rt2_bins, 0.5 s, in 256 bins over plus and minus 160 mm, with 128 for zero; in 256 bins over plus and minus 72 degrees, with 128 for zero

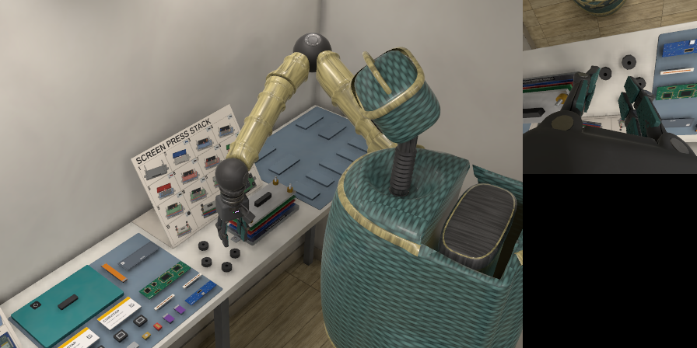R 509 -14 102, 6 -8 -100, 55 83 -3, 44. Base. Camera -268 1083 1306, 43 -68 -59, -85 -53 1

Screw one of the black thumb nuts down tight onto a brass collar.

0 124 158 91 133 134 167 154 128 128 128
